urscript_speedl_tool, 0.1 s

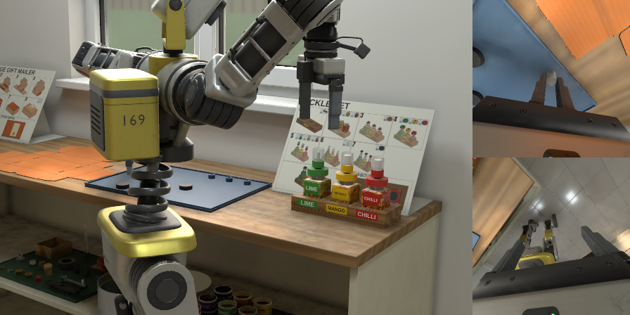R 166 247 1421, 0 100 0, 37 0 -93, 110. L -330 528 2210, 0 100 0, -2 0 100, 19. Base. Camera 1427, 0 23 97, 100 -1 0

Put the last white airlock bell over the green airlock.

speedl(in_tool([0.000, 0.000, 0.000, 0.00, 0.00, 0.00]), a=5) # right
rq_move(0) # right
speedl(in_tool([0.000, 0.000, 0.000, 0.00, 0.00, 0.00]), a=5) # left
rq_move(218) # left
set_base([0.000, 0.000, 0.00])
